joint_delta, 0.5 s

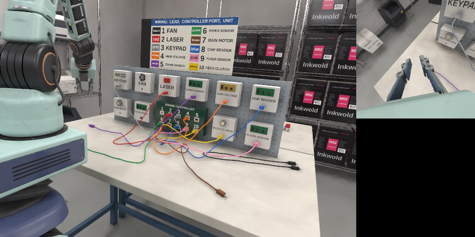R joints -31 18 3 127 -50 -14 38, 469 359 205, 46 55 -70, 76 -65 0, 29. Torso joints 417. Base. Camera -257 -544 369, 85 46 -24, 49 -87 7

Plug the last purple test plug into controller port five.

R639754533282019304621500 B500500500
